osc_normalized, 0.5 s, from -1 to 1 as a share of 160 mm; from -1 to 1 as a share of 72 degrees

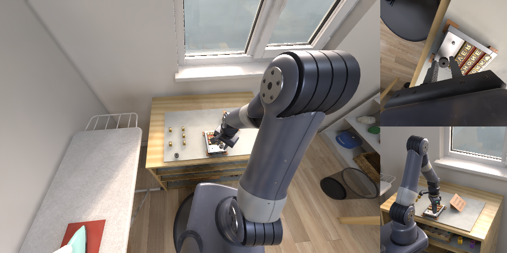R 380 91 65, 0 0 -100, 43 90 0, 30. Base. Head 15 55. Camera 11 172 724, 55 15 -82, 26 -97 0

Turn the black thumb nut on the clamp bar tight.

[0.002, -0.003, 0.002, -0.001, 0.004, 0.071, 0.69, 0.000, 0.000, 0.000, 0.000, 0.000]
